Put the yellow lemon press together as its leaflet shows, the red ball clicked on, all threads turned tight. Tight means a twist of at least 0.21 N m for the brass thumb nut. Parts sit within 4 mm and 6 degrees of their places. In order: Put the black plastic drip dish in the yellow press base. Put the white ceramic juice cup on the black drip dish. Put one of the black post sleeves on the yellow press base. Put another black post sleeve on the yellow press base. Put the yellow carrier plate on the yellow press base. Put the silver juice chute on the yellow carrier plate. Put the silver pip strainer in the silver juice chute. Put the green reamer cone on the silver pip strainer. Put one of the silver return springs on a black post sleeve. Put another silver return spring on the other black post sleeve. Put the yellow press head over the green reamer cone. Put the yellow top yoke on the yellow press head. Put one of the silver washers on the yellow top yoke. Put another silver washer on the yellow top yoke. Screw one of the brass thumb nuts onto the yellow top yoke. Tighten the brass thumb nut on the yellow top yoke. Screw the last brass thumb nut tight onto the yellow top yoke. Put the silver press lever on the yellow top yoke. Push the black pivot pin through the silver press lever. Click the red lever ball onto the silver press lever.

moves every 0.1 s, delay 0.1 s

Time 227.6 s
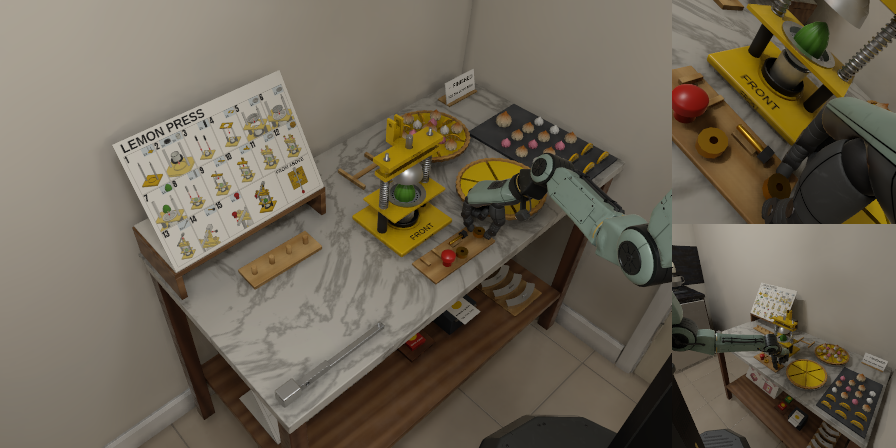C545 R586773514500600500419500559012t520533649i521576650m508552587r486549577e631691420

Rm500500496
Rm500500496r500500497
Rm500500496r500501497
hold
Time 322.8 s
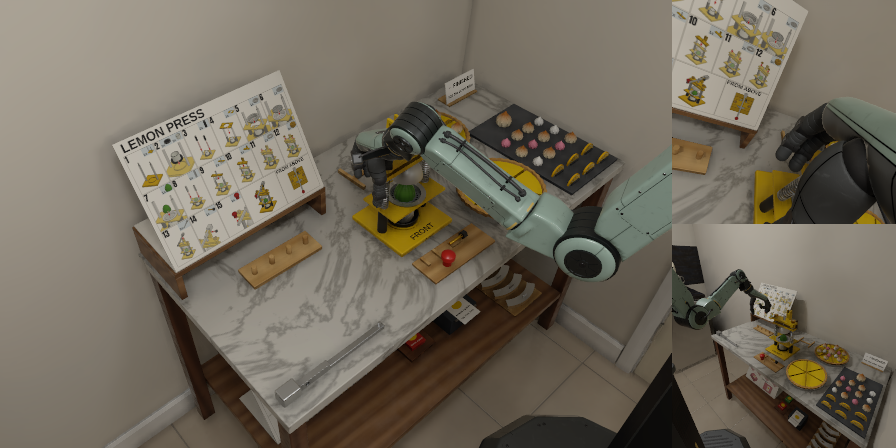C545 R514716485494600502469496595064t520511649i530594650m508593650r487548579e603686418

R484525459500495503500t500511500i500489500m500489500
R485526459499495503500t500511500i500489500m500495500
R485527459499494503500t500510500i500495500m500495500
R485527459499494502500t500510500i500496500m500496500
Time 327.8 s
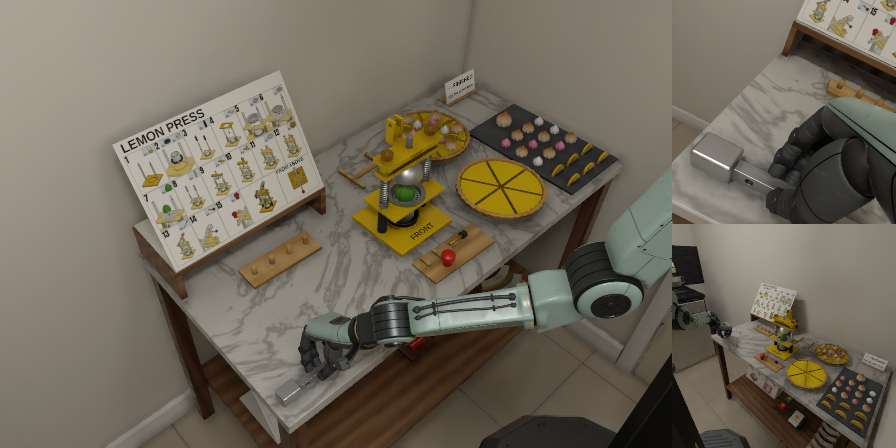C545 R489774418482597484435500576008t520543648i530570650m508570649r487550569e602687402

hold
Rr500501498
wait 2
R500493500
R500485500
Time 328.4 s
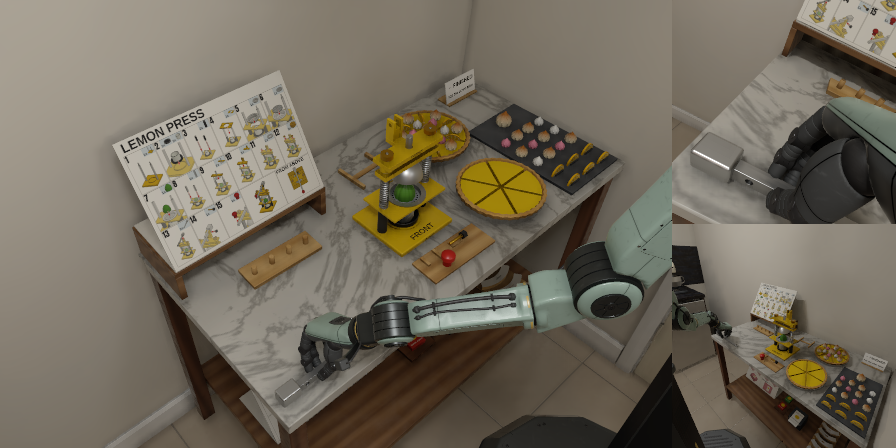C545 R489774418482597484435500576008t520543648i530570650m508570650r487551567e603688402

R499474500
R500464502
R502459507500502501500
R503459514500505501500
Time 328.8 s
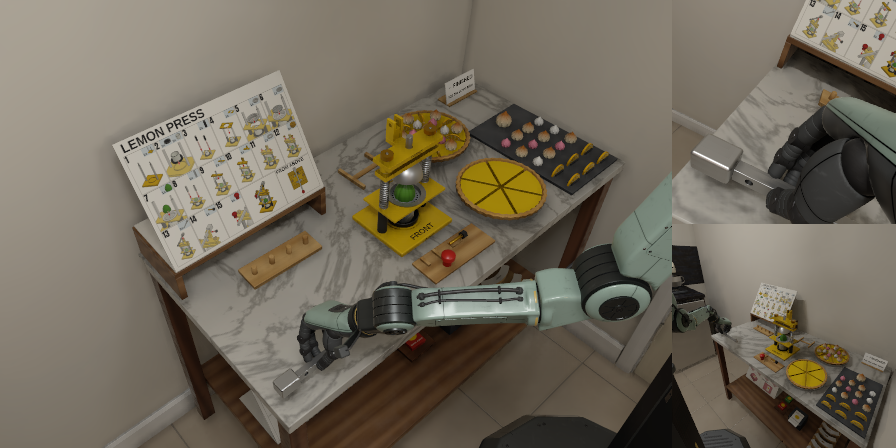C545 R489761419481597485436499577008t520543648i530570650m508570650r487551567e607689402

R505464525501510500500
R506467536502514500500
R507470542503516501500
R508470543503516501500
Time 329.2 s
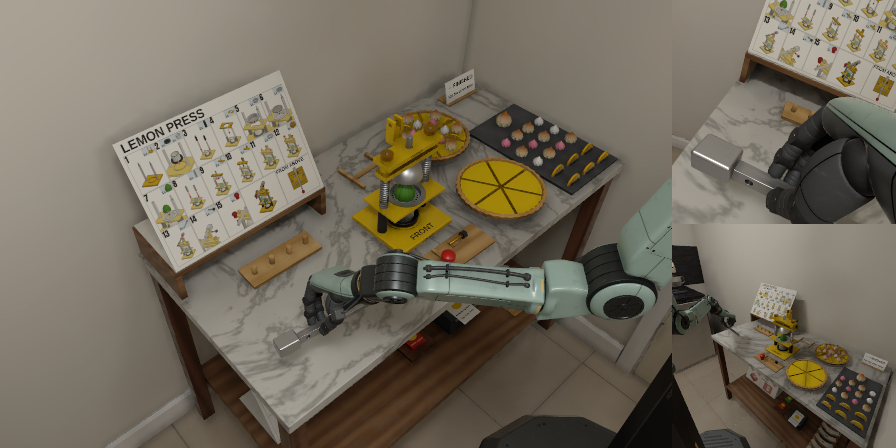C545 R492747433478597491451497587008t520543648i530570650m508570650r487551567e608689404

R508469542503516500500
R508469542504517500500
R508469542504517501500
R508470543503517501500
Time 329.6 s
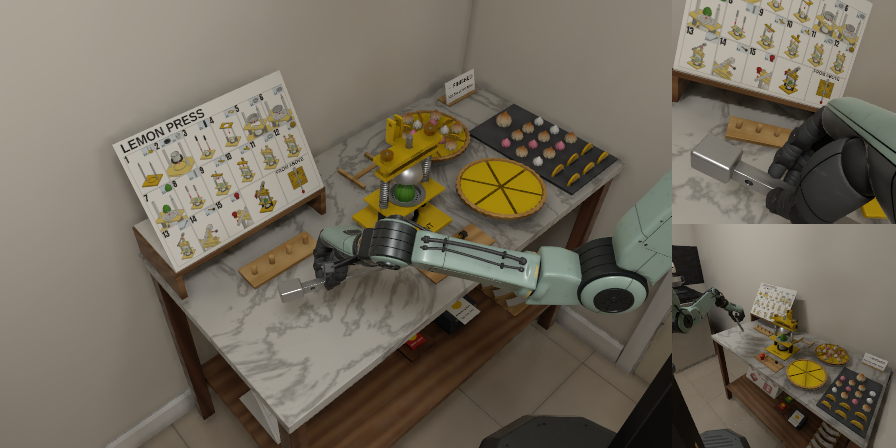C545 R495735452476597501474493596008t520543648i530570650m508570650r487551567e605688406

R507469543503516501500
R508470543503516500500
R510471543503517500500
R512471543503517501500
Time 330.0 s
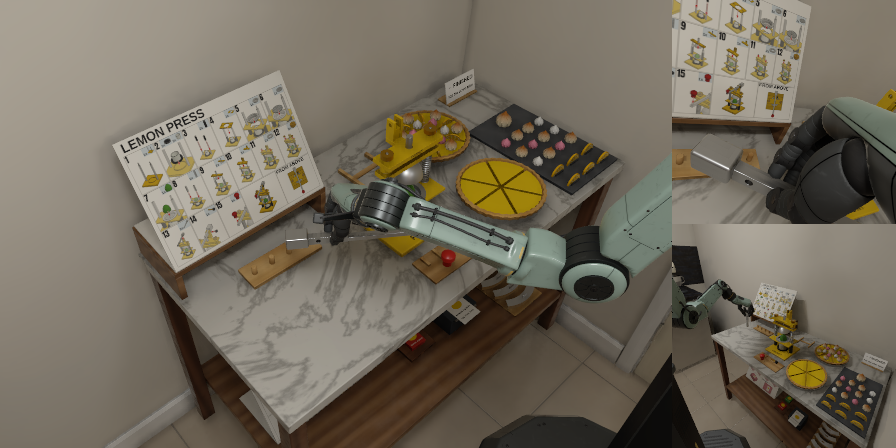C545 R499723471477597510498489599008t520543648i530570650m508570650r487551567e599686411

R515472543502517501500
R517474543501518501500
R519476542501518501500
R521477542500517501500
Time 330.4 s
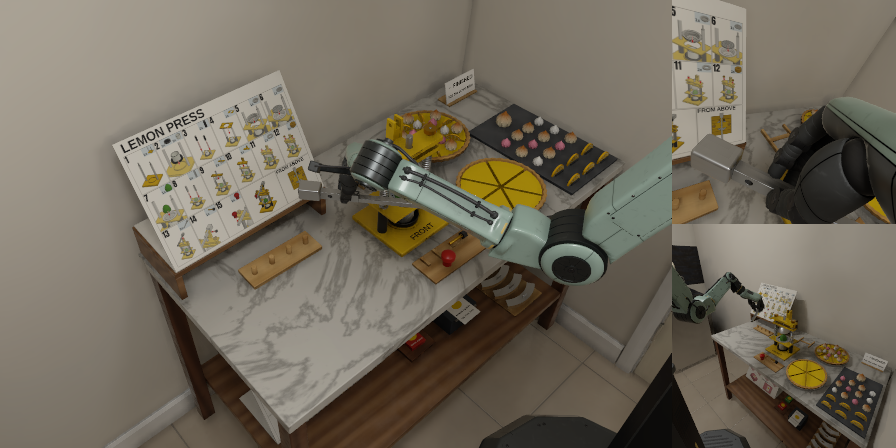C545 R506713490479596517524488596008t520543648i530570650m508570650r487551567e592682418

R524479542499517501500
R526480541499517501500
R528482540499517501500
R530484539498517502500
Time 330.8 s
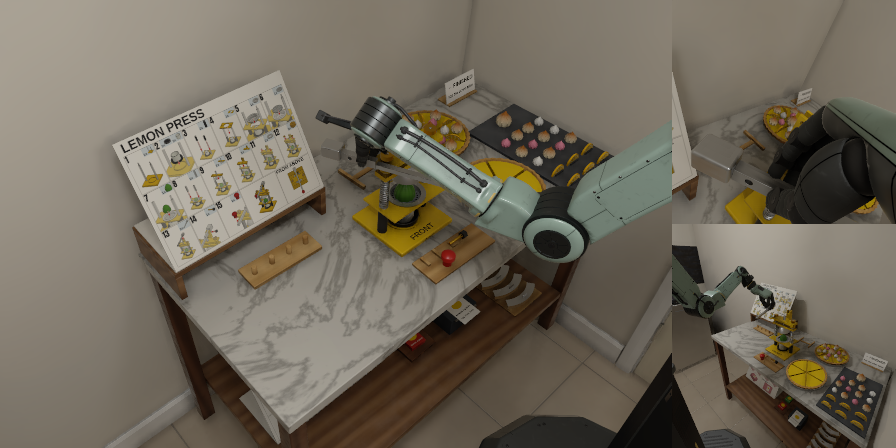C545 R517705508482596520548491587008t520543648i530570650m508570650r487551567e588678427

R532486538497517502500
R533486537496516502500
R531488533497514502500
R528490528497512502500
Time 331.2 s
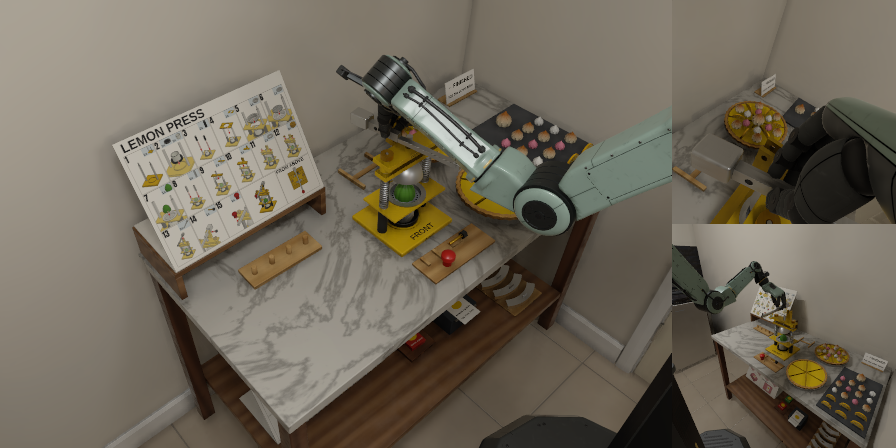C545 R531701525483597519568498573008t520543648i530570650m508570650r487551567e588673438

R520492520498509501500
R512494512499506500500
R506496505500503500500
hold
